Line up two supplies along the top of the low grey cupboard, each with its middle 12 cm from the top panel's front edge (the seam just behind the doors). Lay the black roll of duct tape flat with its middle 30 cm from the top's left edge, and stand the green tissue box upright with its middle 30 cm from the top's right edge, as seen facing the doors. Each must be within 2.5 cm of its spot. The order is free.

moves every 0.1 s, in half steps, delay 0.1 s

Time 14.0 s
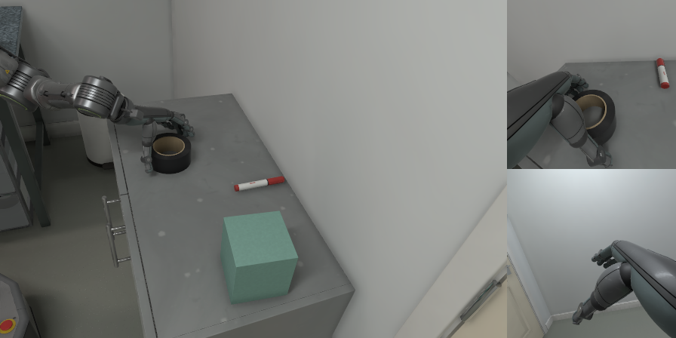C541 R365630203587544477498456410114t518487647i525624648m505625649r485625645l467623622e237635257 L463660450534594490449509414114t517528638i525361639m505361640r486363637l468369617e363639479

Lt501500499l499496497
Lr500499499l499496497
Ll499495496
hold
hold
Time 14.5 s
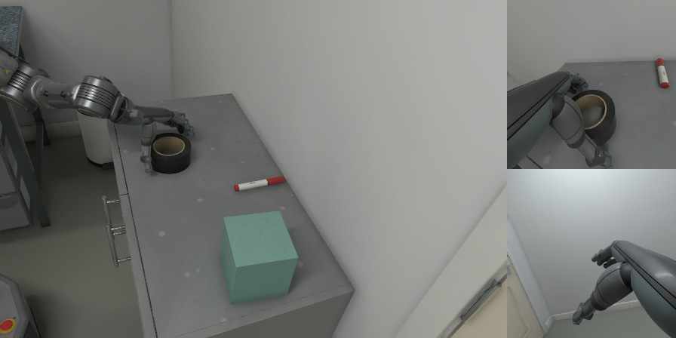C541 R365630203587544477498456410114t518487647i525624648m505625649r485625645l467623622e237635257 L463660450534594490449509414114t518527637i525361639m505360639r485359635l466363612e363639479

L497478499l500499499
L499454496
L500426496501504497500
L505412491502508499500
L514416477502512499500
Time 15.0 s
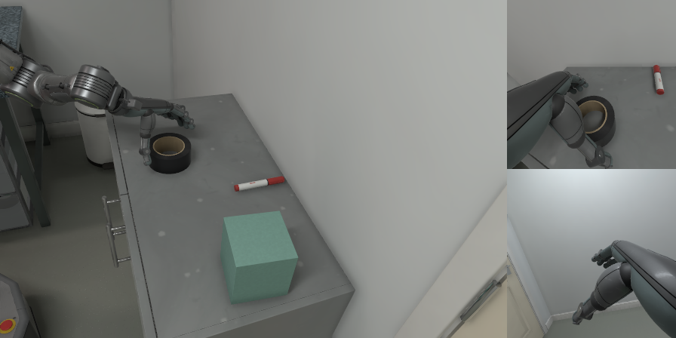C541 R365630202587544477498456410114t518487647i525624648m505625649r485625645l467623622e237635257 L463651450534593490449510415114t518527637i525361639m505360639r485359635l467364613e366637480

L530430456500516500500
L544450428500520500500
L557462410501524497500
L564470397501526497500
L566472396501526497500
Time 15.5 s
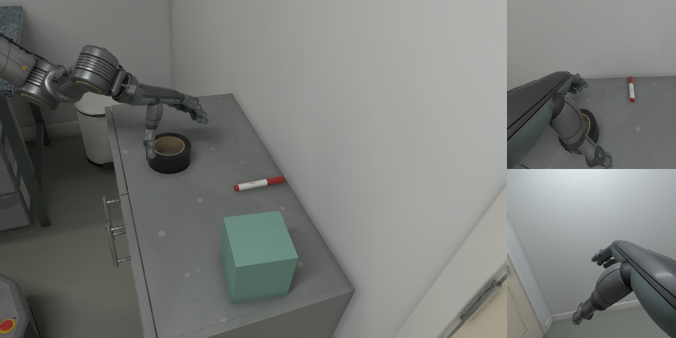C541 R365630203587544477498456410114t518487647i525624648m505625649r485625645l467623622e237635257 L472638436533593486437511423114t518527637i525361639m505360639r485359635l467364613e379633474

L567472393501526497500
L567472393501526497500
L567470393501528497500
L567470393500528496500
L567472393500528496500
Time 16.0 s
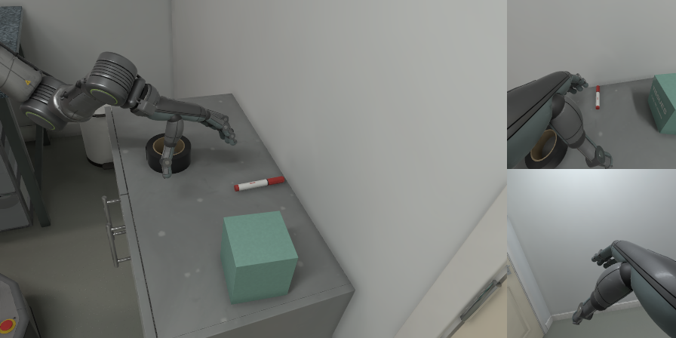C541 R365630202587544477498456410114t518487647i525624648m505625649r485625645l467623622e237635257 L489632409530593480421513440114t518527637i525361639m505360639r485359635l467364613e394632449

L568472395500526496500
L568472395501526497500
L568472395500526496500
L567472393500526496500
L567472393500526496500
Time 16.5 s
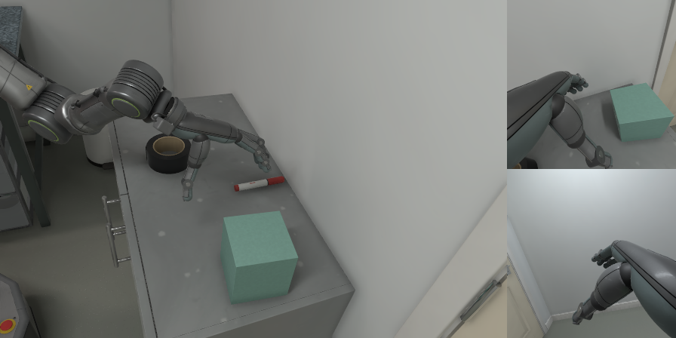C541 R365630202587544477498456410114t518487647i525624648m505625649r485625645l467623622e237635257 L505626385527593476411515458114t518527637i525361639m505360639r485359635l467364613e405624430

L567472398501526497500
L562474404501524497500
L550484421500520496500
L537498442499514496500
L520518470
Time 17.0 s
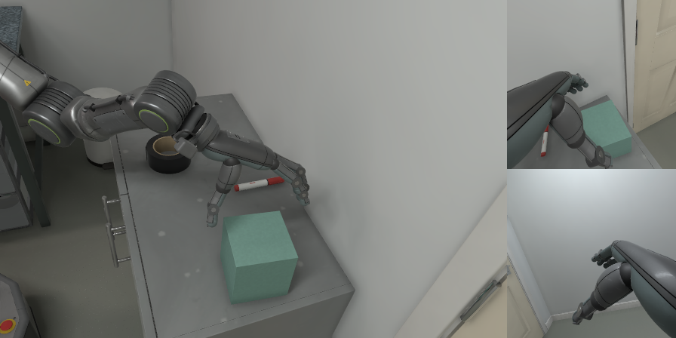C541 R365630202587544477498456410114t518487647i525624648m505625649r485625645l467623622e237635257 L517622366524593473405517473114t518527637i525361639m505360639r485359635l467364613e413614418

L509532490499504498500
L503530501
hold
hold
hold
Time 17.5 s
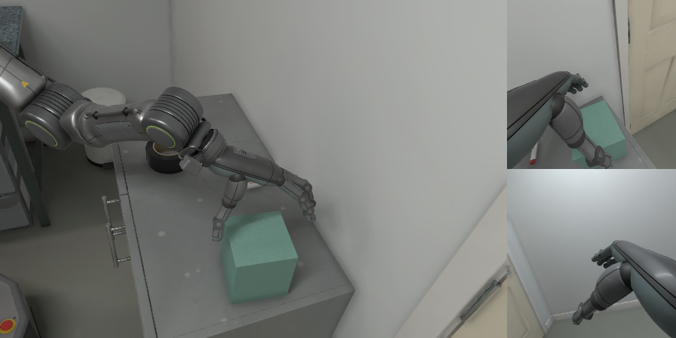C541 R365630202587544477498456410114t518487647i525624648m505625649r485625645l467623622e237635257 L519626363524593472404517476114t518527637i525361639m505360639r485359635l467364613e413614415

L497498503
L497500503t500499501i500502501m500501501r500502501l500503502
L498514505t500496504i500505504m500505504r500505504l500505504
L497530508497500499500
L497548508t500496503i500504503m500505504r500505503
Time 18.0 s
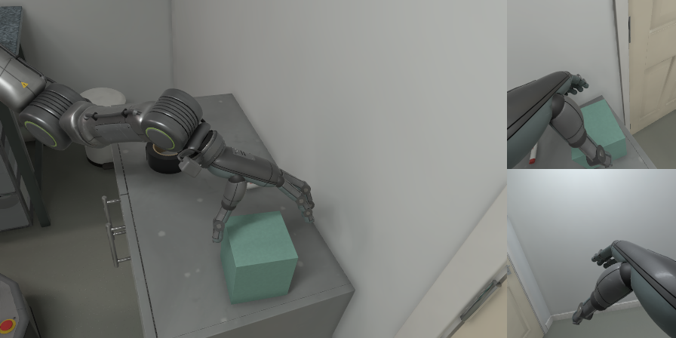C541 R365630202587544477498456410114t518487647i525624648m505625649r485625645l467623622e237635257 L519628363524593472405517476114t518526640i525363641m505363642r485362637l467370617e413615415

L499558507t500497501
L498554505t500497500i500504501m500502500
L497544503t500502498i500501500m500501500
L498522501t500501500
Ll499498498
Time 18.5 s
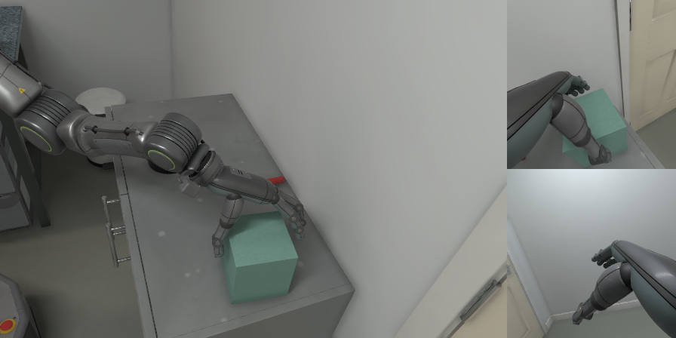C541 R365630202587544477498456410114t518487647i525624648m505625649r485625645l467623622e237635257 L519639363524593471405517476114t518522641i525368643m505367644r485366639l467371618e409619416

L499500503t500499501
Ll499497498
Ll499497498
Ll499497498
Ll500499499
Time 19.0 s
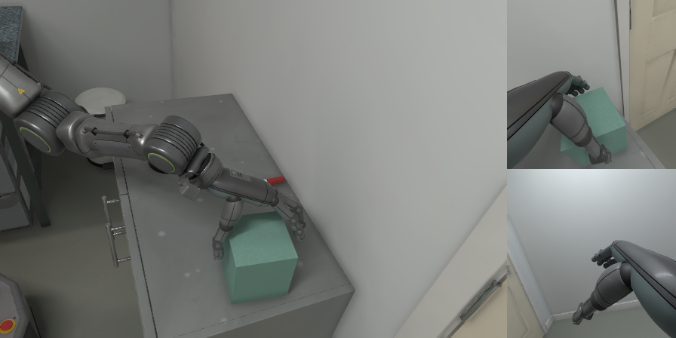C541 R365630202587544477498456410114t518487647i525624648m505625649r485625645l467623622e237635257 L519640363524593471405517476114t517522642i525367643m505367644r485366639l466369617e409619416

hold
L500500504
hold
Ll499497498
hold
hold
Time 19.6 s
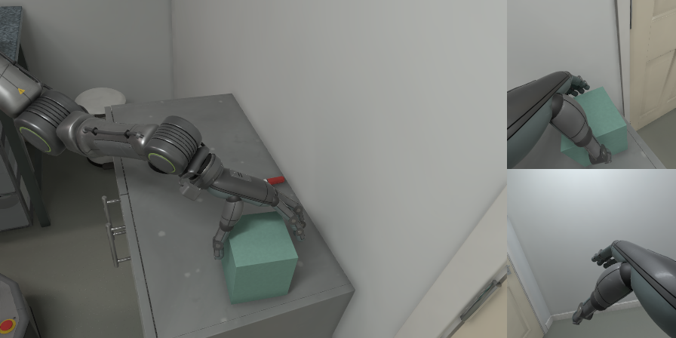C541 R365630202587544477498456410114t518487647i525624648m505625649r485625645l467623622e237635257 L519640364524593471405517476114t517522642i525367643m505367644r485366639l467371618e409619416

Lt500496502i500502502m500503502r500502502l500510506
Lt500495503i500504503m500505503r500504503l500511507
Li500505503m500505503r500504503
Lt501496503i500507504m500505503r500505503l500502501
Lt501496502i500506503m500505502r500505503l500497498
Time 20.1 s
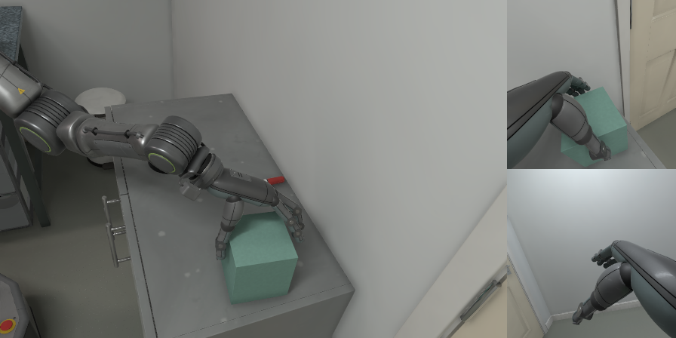C541 R365630202587544477498456410114t518487647i525624648m505625649r485625645l467623622e237635257 L519640364524593471405518476114t517518644i525371646m505371647r485369642l466378623e409619416

Lt500495502i500505502m500505501r500506502l500496498
Lt500500499i500505501m500505500r500506501
Li500499500m500504500r500505500
Lm500506501r500505500
Lm500506500r500505500
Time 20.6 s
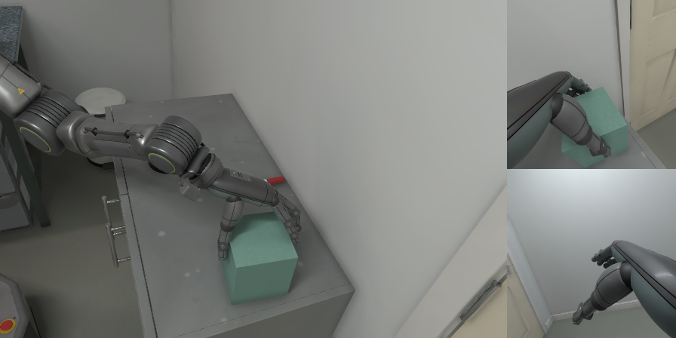C541 R365630202587544477498456410114t518487647i525624648m505625649r485625645l467623622e237635257 L519640364524593471405518476114t518516645i525377648m505379648r485378645l466374621e409619416

Lt500501500m500506501r500505500
Lt500499500i500502500m499500500r500502500l500502501
Lt500493502i500505501m500500501
Lt500487503i500507502m500502500
Lt500486503i500506502l500499499
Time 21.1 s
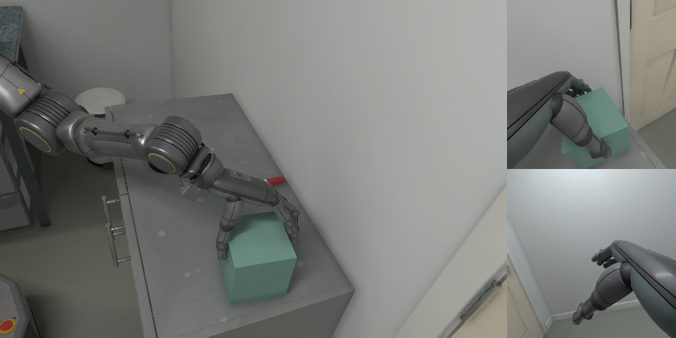C541 R365630202587544477498456410114t518487647i525624648m505625649r485625645l467623622e237635257 L519640364524593471405518476114t518515645i525377648m504383649r486383645l466376622e409619416

Lt500488503i500506502m500506500r500503501
Li499507502m500507500r500504501
hold
Lt500489503r500502500l500499500
Li500506502
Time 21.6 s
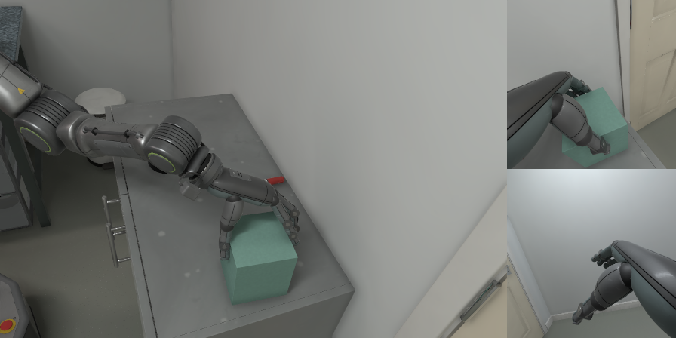C541 R365630202587544477498456410114t518487647i525624648m505625649r485625645l467623622e237635257 L519640364525592471405518476112t518511647i525379649m504383649r485384645l466375621e409619416

L499494503
L499484503t499488503l500502501
L499470503
L499454503
L498448501
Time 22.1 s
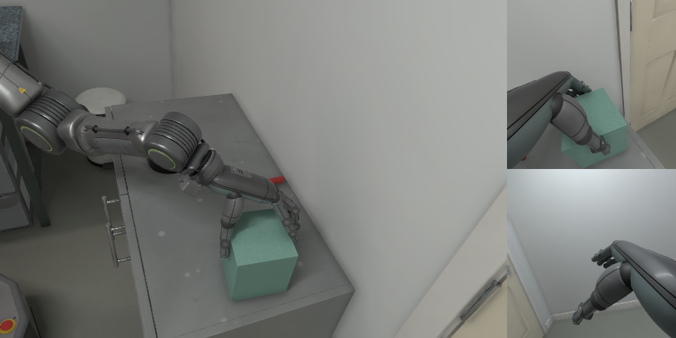C541 R365630202587544477498456410114t518487647i525624648m505625649r485625645l467623622e237635257 L519636364524593471405517476114t518512647i525379649m504383649r485383645l466376622e410618417

L498454501l500499499
L498468501
L499482503
hold
hold
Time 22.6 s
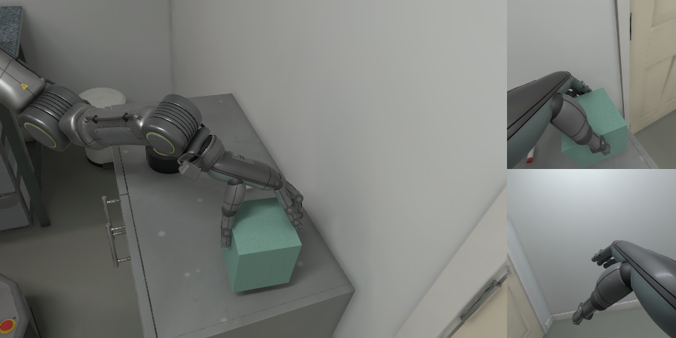C541 R365630202587544477498456410114t518487647i525624648m505625649r485625645l467623622e237635257 L519630364524593471405517476114t518512647i525379649m504383649r485383645l466375621e412616417

hold
L486498514
L473498528
L452500552500498500500t500489502r500503500
L437500569497496499500
L423502581497494499500
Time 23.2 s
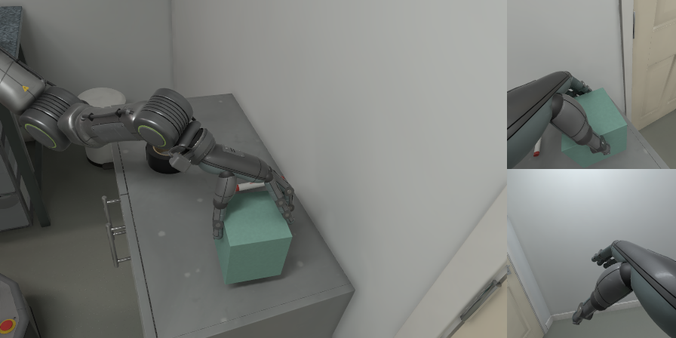C541 R365630202587544477498456410114t518487647i525624648m505625649r485625645l467623622e237635257 L513630369525592471405518475113t518512647i525379649m504383649r485384645l466375621e409620421

L417504588497494499500
L415502588497494499500
L414504591
L413504589498496501500
L415504588496496501500
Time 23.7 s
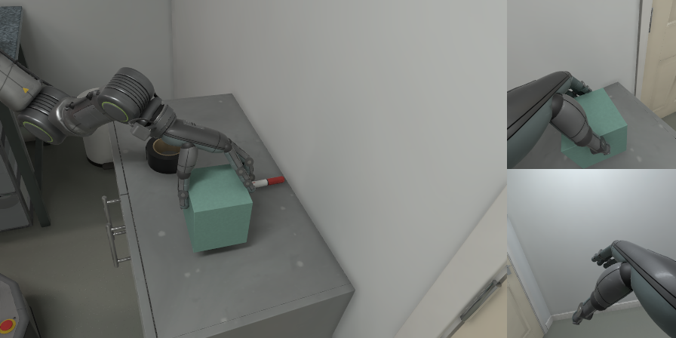C541 R365630202587544477498456410114t518487647i525624648m505625649r485625645l467623622e237635257 L493631390528591470407519470113t518512646i525379650m504384649r485384645l466375621e395633443

L424504580496494501500
L436508567498496501500
L456520546
L473532528500498500500r500503501
L488538513
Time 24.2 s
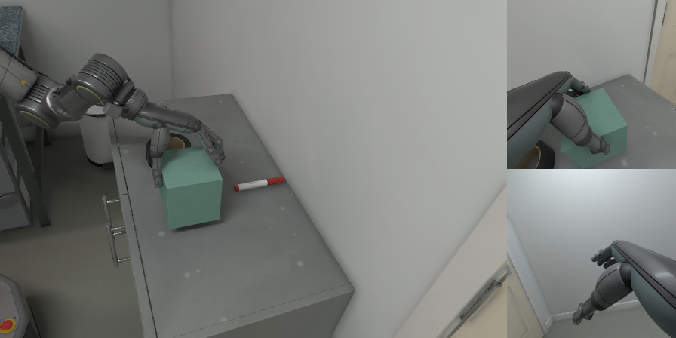C541 R365630203587544477498456410114t518487647i525624648m505625649r485625645l467623622e237635257 L481634403529591470407519467113t518512646i525379650m504384649r485384645l466375621e386636457

L493536505
L496524501
hold
hold
hold
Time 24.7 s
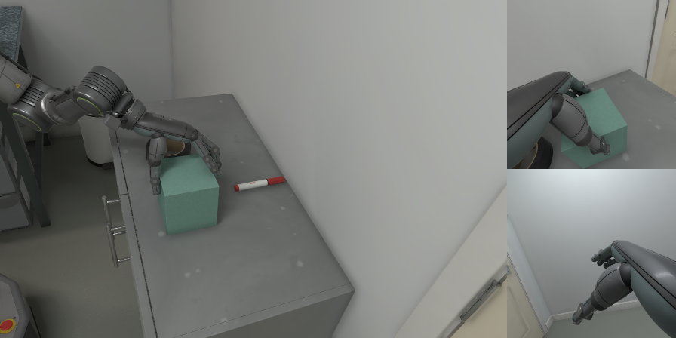C541 R365630202587544477498456410114t518487647i525624648m505625649r485625645l467623622e237635257 L480640404529591470408519466113t518512646i525379650m504384649r485384645l466375621e380639458

Lt500495501i500503501m500503500r500501500
Lt500499500i500499500m500499500r500500501
Lt500501500r500499500l500499500
Lm500499500r500499500l500499499
Lt500501500i500499500m500499500r500499500l500499499
Li500498499r500498500l500498498
Lt500503500i500494497m500495500r500495500l500495496
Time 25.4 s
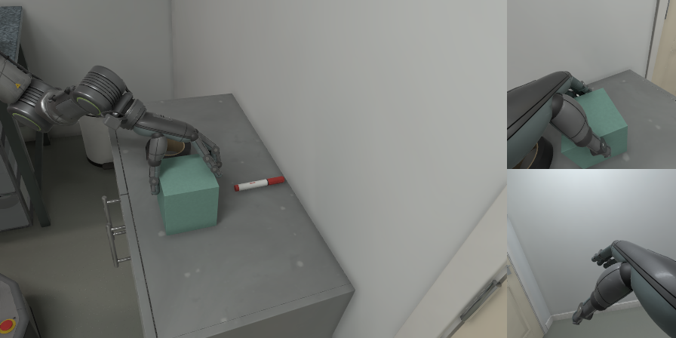C541 R365630202587544477498456410114t518487647i525624648m505625649r485625645l467623622e237635257 L480640404529591470408519466114t518515646i525378649m504382649r485383645l466375620e380639458

Lt500505498i500491494m500489497r500490498l500492494
Lt500509496i500488493m501486495r500487495l500491494
Lt499509495i500488493m501488494r500487493l500492494
Lt500507494i500488492m501490493r500488493l499490491
Lt500504496m500493495r500491494l499494494
